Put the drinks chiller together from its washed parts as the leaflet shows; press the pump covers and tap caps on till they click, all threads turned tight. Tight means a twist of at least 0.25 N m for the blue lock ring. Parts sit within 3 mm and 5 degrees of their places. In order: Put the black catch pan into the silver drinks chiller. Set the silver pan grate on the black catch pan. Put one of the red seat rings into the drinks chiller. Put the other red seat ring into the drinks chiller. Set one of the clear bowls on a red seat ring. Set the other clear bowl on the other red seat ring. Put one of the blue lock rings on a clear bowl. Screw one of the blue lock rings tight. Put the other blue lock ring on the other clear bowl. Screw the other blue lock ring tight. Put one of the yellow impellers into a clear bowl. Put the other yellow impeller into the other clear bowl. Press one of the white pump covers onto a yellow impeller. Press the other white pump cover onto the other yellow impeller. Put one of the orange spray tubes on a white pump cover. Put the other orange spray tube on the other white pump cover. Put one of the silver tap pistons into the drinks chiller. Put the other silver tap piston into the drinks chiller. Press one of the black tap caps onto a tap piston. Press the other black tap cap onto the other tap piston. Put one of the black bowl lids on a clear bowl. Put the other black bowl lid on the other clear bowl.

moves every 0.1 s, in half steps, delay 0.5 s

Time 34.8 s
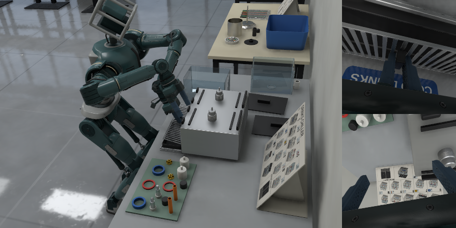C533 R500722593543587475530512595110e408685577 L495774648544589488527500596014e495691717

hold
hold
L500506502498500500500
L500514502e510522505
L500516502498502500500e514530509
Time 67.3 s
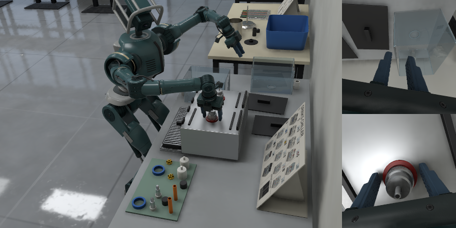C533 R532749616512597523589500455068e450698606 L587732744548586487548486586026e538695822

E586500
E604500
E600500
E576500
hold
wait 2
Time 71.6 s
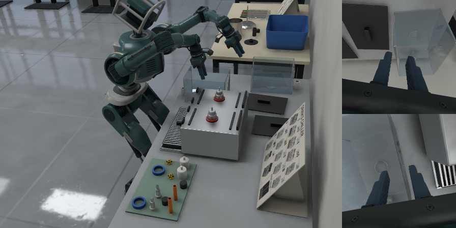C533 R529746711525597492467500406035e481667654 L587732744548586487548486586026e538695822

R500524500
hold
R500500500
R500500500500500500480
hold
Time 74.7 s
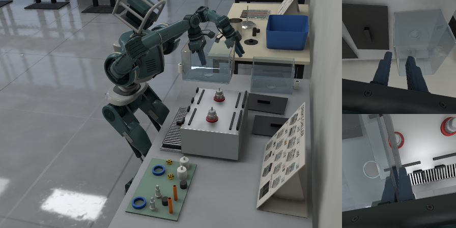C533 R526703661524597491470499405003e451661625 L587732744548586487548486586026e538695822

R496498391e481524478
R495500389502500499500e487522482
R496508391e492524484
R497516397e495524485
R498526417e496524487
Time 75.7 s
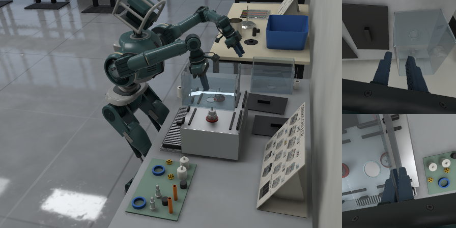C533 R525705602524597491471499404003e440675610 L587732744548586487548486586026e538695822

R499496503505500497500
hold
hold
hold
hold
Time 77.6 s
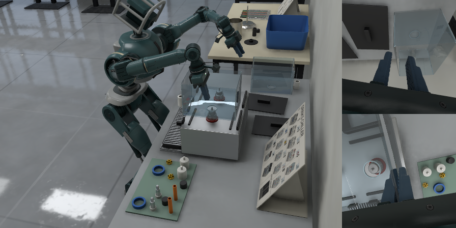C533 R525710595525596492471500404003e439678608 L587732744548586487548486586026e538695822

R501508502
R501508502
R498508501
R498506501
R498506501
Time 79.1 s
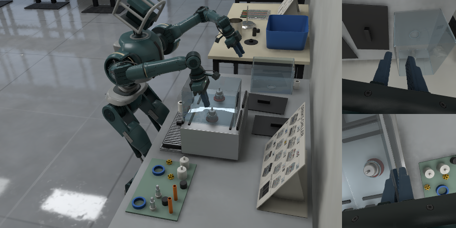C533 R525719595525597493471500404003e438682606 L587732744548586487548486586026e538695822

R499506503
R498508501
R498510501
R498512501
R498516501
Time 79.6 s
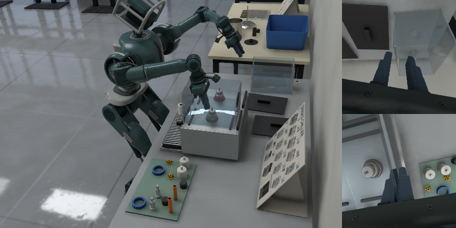C533 R525722595524597492471500404003e437683606 L587732744548586487548486586026e538695822

R500498500502500499500
R500498500503500501500
hold
hold
hold
hold
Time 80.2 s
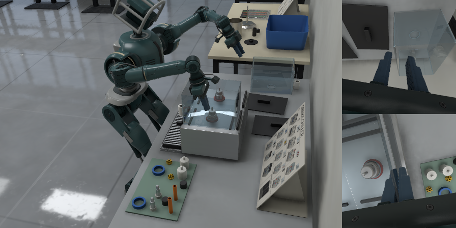C533 R525723595526596493471501404003e437684605 L587732744548586486548486586026e538695822

R501500502499500503515
hold
hold
hold
R498502501500500500500
hold
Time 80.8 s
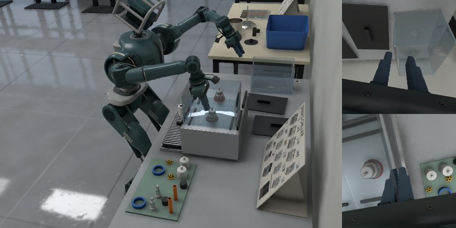C533 R525723595526596493471501404003e436684605 L587732744548586487548486586026e538695822

hold
hold
hold
hold
R499500498
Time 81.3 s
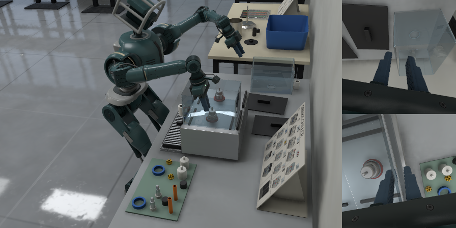C533 R525723595525597493471500404018e437684605 L587732744548586487548486586026e538695822

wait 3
R502474499 L522504518500492504500
R500444500 L545510538500482509504
R500414500 L571518561498472514500
R494402501497500499500 L587520576497464517505
R476416501492502497500 L598522584497460517500
R453444503484502494500 L601522585495460518500e517496476
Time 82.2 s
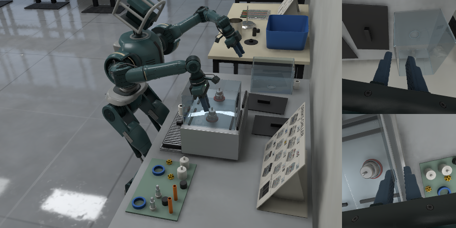C533 R524723595525597493471500404018e437684605 L587732745548587487548486587026e538695822

R420470501473504491500 L600522583495460518500e523492465
R402484503467504487500 L595520578494462516503e526492457
R407492505469502486500 L578516565494468512500
R429496505478502491500 L558512547495476509500
R461498501487502495500 L532508525497488504500
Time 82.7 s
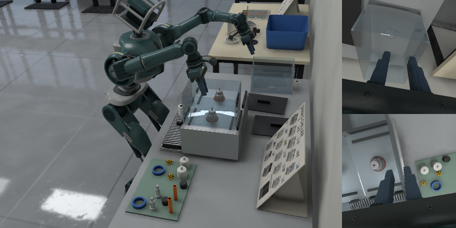C533 R521702595527596489470497405018e438677609 L608737763538593497522494597031e539697821

L512502507
hold
hold
hold
L500500500
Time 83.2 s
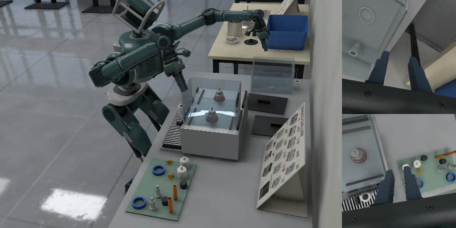C533 R500699596535587465467477409018e413680605 L628742780525597501494500600034e546696810

B500500495
B499501482
B499501464
B499502448
B498502438
B498502437
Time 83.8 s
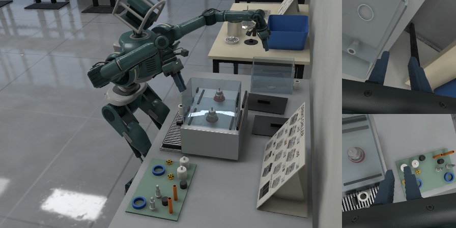C533 R499699596535586464466476409018e411681605 L629742780526597501494500600034e546696810

B498502443
B499502455
B499501473
R501500502
hold
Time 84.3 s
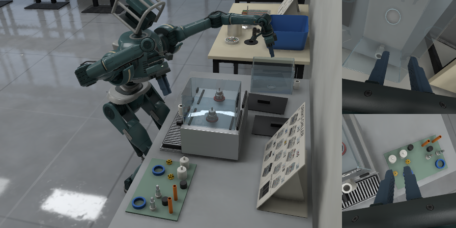C533 R480699589530586460454476415018e394681611 L633742754526597498509500600034e556696795

hold
hold
hold
E501500
E514500
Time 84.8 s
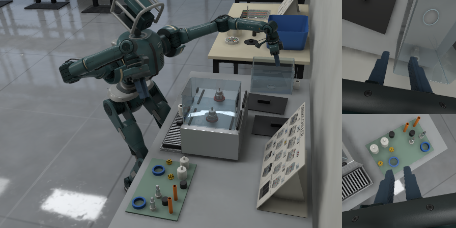C533 R459699586524586456443476422018e377681619 L634742728526597494522500598034e563696779

E541500
E572500
E593500
E594500
E572500
hold
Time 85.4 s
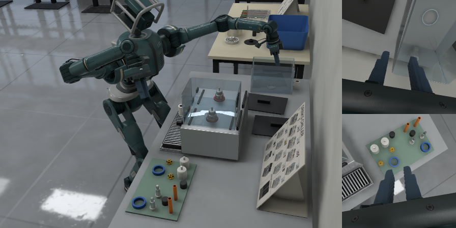C533 R460699586524586456443476422018e378681619 L634742728526596494522500598034e563696779

hold
hold
hold
hold
hold
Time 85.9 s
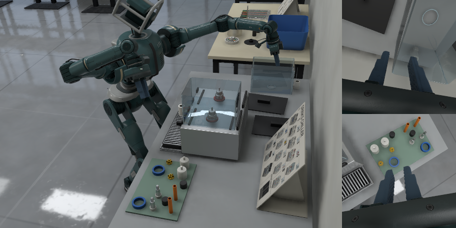C533 R460699586524586456443476422018e378681619 L634742728526597494522500598034e563696779

hold
L500518500
L500534498
L500528500
hold
hold
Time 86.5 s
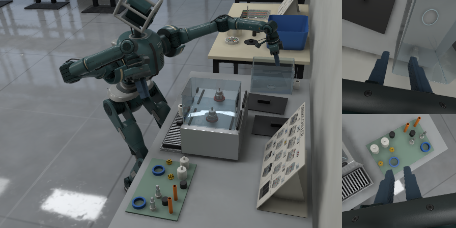C533 R460699586524586456443476422018e378681619 L634742728526597494522500598034e563696779

hold
L495524503500502500496
L491548504500504500488
L493570504
L498574500
L500564500
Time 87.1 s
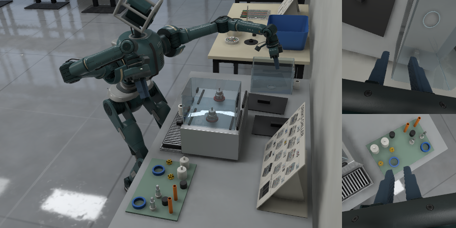C533 R460699586524586456443476422018e378681619 L634746728526597494522500598034e563698780

L500546500
L500524500
L500508500500502500497
hold
L500498500500500500481
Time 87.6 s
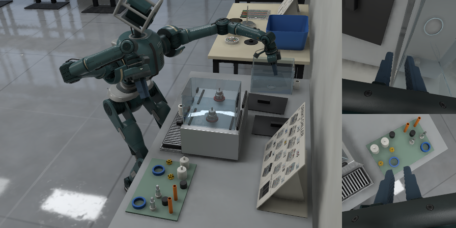C533 R460699586524586456443476422018e378681619 L633759729525597494524500597022e563702782

hold
hold
hold
hold
hold
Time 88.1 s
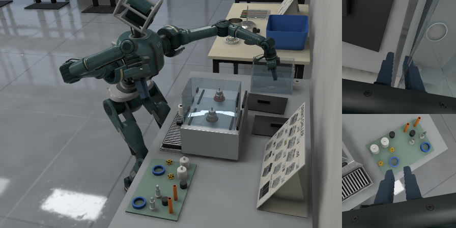C533 R460699586524586456443476422018e378681619 L633765729525597494524500597019e563704782

L495474497500504500500
L490448494500510500500
L479432489500522500500
L465434484502534500500
L456444482503542497500
L455452484503544497500
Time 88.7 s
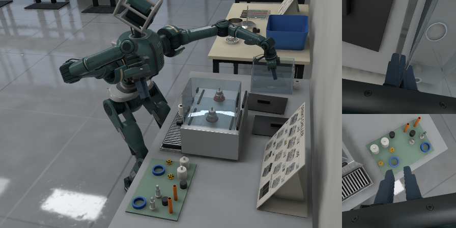C533 R460699586524586456443476422018e378681619 L633765729525597494524500597003e564704782

L452458487502544500500
L452460487502542500500e492488518
L450460489503542497500e492488518
L448458490503542497500e492492518
L447460494501542498500e494492516
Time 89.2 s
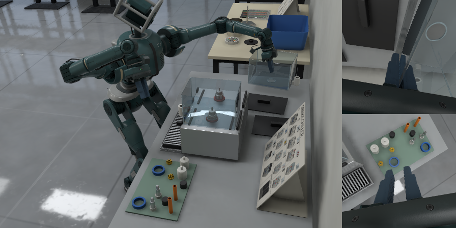C533 R460699586524586456443476422018e378681619 L626752725523597487546501589003e562701786

L447460494501542498500
L445460495503544497500
L445458495501544498500
L446458497501544498500
L448460498501542498500
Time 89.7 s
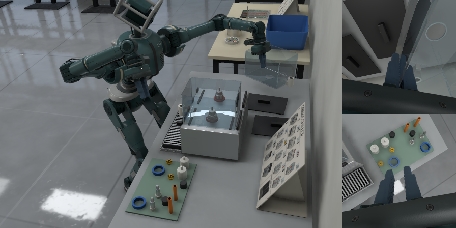C533 R460699586524586456443476422018e378681619 L612741722515597479580501560003e560699792

L446460497501542498500
L446460497501542496500
L446460497501542496500
L448460496499542496500
L449460494500544498500
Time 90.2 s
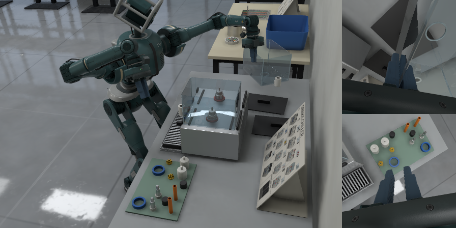C533 R460699586524586456443476422018e378681619 L598731720505597474597501523003e558698796

L449460494499544496500
L449462492499542496500
L451464491499542496500
L452464489499542496500e501478485
L454466487499542496500e502476481
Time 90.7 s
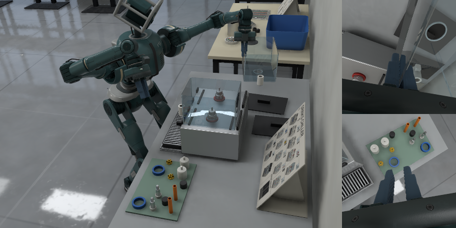C533 R460699586524586456443476422018e378681619 L583722719494596474599501484003e557697796

L455466484499542496500e503476477
L456468482500544498500
L460468479498542499500
L461468474497542497500
L462470472497542497500
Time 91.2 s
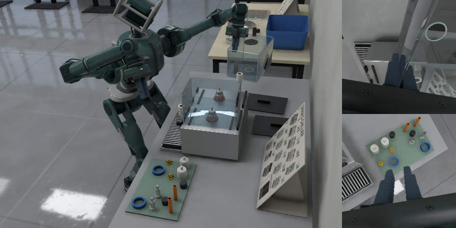C533 R460699586524586456443476422018e378681619 L570713716485596478584501446003e558693793

L466474469498542499500
L469480464498542499500
L470484462497542497500
L471490458498544499500e500482449
L476496452496542499500e496478450
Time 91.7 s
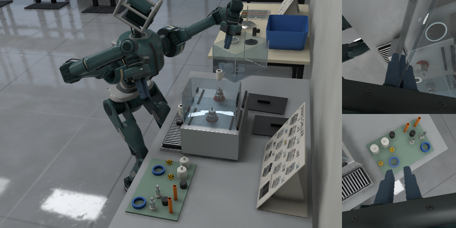C533 R460699586524586456443476422018e378681619 L559705711478597486556501417003e559687785

L481500445496542499500e490472451
L482502443496542499500e486468444
L485508438498542499500e485474436
L490516434498540499500e487488431
L494524440496534499500e491500438
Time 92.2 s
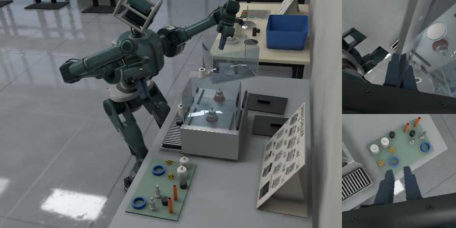C533 R460699586524586456443476422018e378681619 L551702701474596497519502402003e560682771

L497530451496528501500e495510454
L497520472
L500504490496504501500
hold
hold
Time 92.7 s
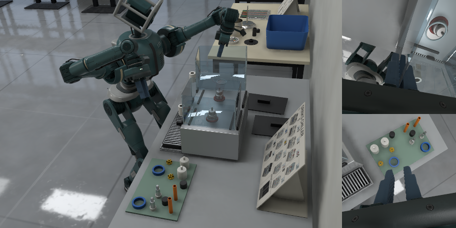C533 R460699586524586456443476422018e378681619 L547705685475596507480502402003e557676754

hold
L500496498494500501500
L498498499
L498504499494498501500
L497506497494498501500
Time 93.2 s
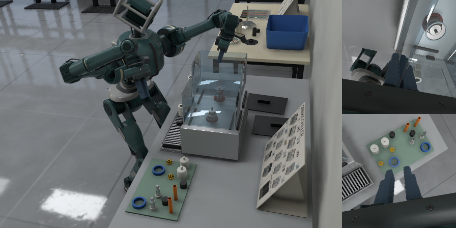C533 R460699586524586456443476422018e378681619 L547709680475596509471501404003e556678747

L500508498495498503500
L500506498
L500508500
L500508498
L500508500
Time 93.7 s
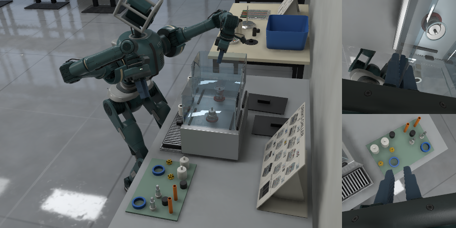C533 R460699586524586456443476422018e378681619 L547710680475597507472500404003e557678747

L500506500
L500508500
L500508498
L500508498
L500506500
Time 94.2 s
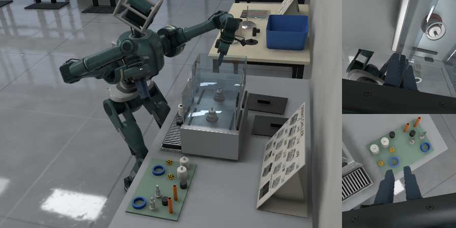C533 R460699586524586456443476422018e378681619 L547713679474596506472499404003e558680748

L500506500
L500506500
L500508498
L500510498
L500508498
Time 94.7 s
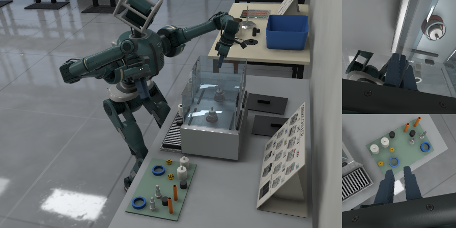C533 R460699586524586456443476422018e378681619 L547716679474596506472499404003e558681748

L500508500
L500508500
L500508498
L500506498
L498506499
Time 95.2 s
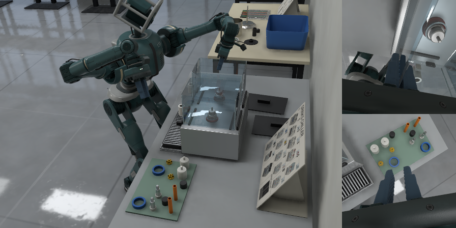C533 R460699586524586456443476422018e378681619 L547720679474596507472499404003e559682749

L500506498
L500508498
L500512498494500501500
L500516498
L501496498496500501500
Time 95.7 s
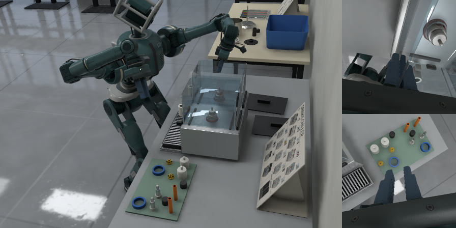C533 R460699586524586456443476422018e378681619 L547723679474596507472499404003e560684749

hold
L500498498
hold
hold
hold
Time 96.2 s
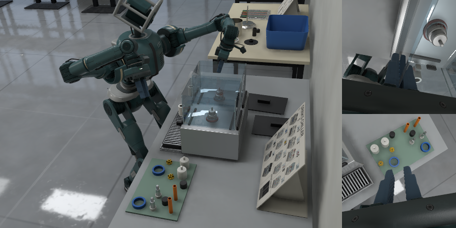C533 R460699586524586456443476422018e378681619 L547723680474596506472498404003e560684750

L500496500
L498496500
hold
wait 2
L500496502
hold
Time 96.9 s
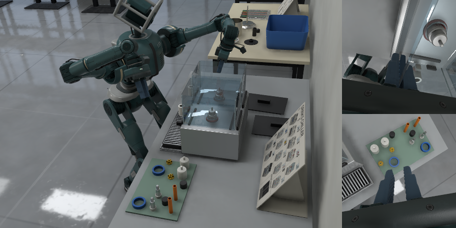C533 R460699586524586456443476422018e378681619 L547723680474596506472499404003e560684750

hold
hold
hold
L498498500500500500515
hold
L500500500
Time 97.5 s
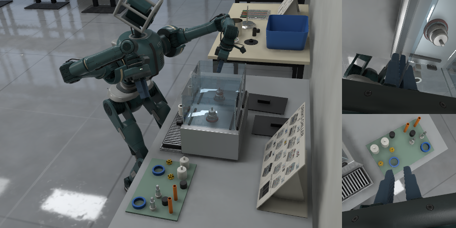C533 R460699586524586456443476422018e378681619 L546723680474596506472498404003e560685750

hold
hold
hold
E498500
E482500
E453500
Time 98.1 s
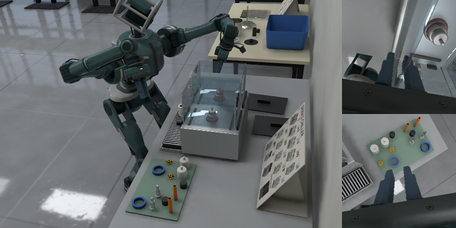C533 R460699586524586456443476422018e378681619 L546723680474596506472498404018e560684750

E418500
E389500
E374500
E377500
E398500
E433500
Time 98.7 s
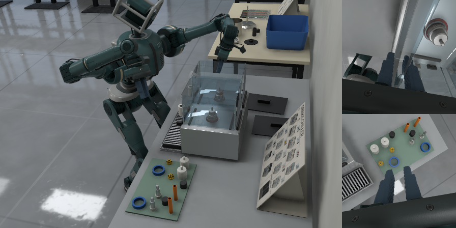C533 R460699586524586456443476422018e378681619 L546723680474596506472498404018e560685750

hold
hold
hold
hold
hold
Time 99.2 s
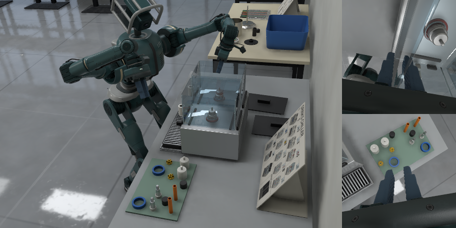C533 R460699586524586456443476422018e378681619 L546723680474596506472498404018e560685750

hold
R503522495504498500505 L500476500
R506548487508498502516 L500450500
R509580477514496504500 L498422499
R512602472517494506513 L498410503e476450490
R513616471520492505500 L499426513499500497500e477446507
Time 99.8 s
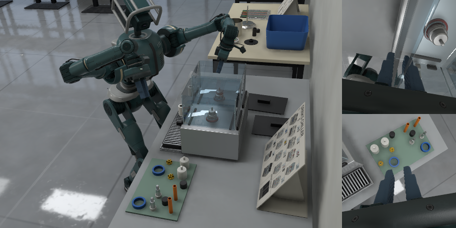C533 R460699586524586456443476422018e378681619 L546723680474596506472498404018e560685750

R513618471520492505511 L499454528500500493500e483456527
R512618472519494507500 L503492549497500489500e500482557
R513618475519494507509 L507522565495500485500e512506580
R512616477517494506500 L519550580493500481500e519526596
R509616477515494507507 L535566585492500479500e518540605
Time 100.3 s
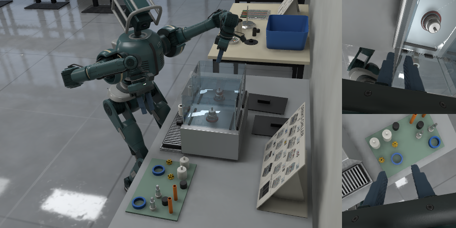C533 R462714582523591465446482418043e379686616 L546709680474596506472498404018e557678748

R508616479513494506500 L554574580491500476500e513548602
R509610482511496505500 L569576568491500476500e507552591
R506592487508498502500 L581574552491500476500
R501564494 L585570538492500479500
R499534497500498500500 L572556523496500483500
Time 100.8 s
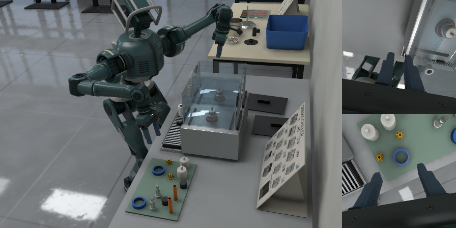C533 R466748574518597485452495412066e385694612 L549710696487599501472498404018e557675764

L553538514497500489500
L527520505
L511506502499498497500
hold
hold
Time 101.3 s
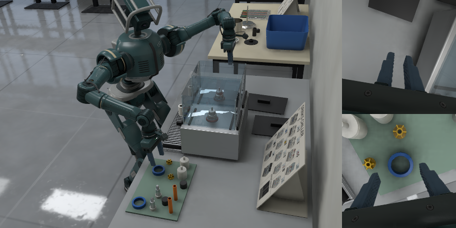C533 R467772571515599492455500411069e393702609 L568729711508599494471496404018e559689787

R500518500
R498538499
R498554499
R500556500
R499548502
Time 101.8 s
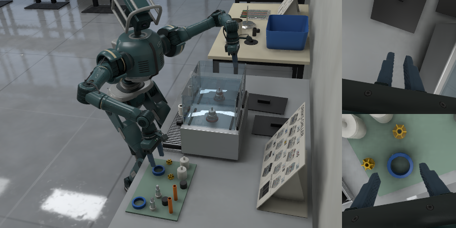C533 R467772570515598492455500411069e393702609 L573733712512599493472496404018e559692789

R499534502
R500516500
hold
hold
R500500500500500500460
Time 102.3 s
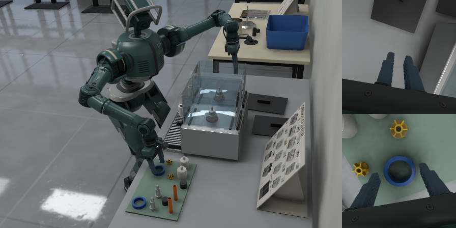C533 R467783570515599492455500411069e395706608 L573733712512599493472497404018e559692789

R500500500500500500460
R500500500500500500460
R500500500500500500460
R500500500500500500490
R500500500500500500490
R500500500500500500490
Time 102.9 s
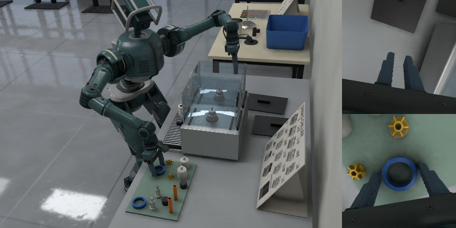C533 R467786570515598492455500411064e395708608 L573733712512599493472497404018e559692789

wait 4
R501474503
R500444507500498500500e489474503
R501412524500494500500e477460507
R504394543500490500500e474460508
R509384555502486501500e475458510
R511384558502482501500e482460510
R517384560502480501500e492462509 L500502500
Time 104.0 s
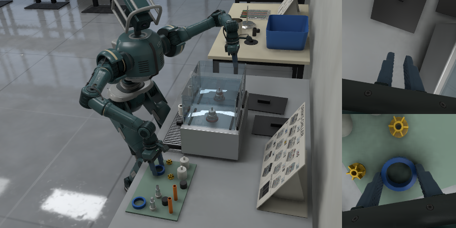C533 R467785570515598492455500411056e395707608 L573733712512599493472497404018e559692789

R522384560502482501500e505460508
R528384557500480500500e516456508
R534384556500480500500e525452508
R539384552502480501500e537450509
R543386545502480501500e548450510
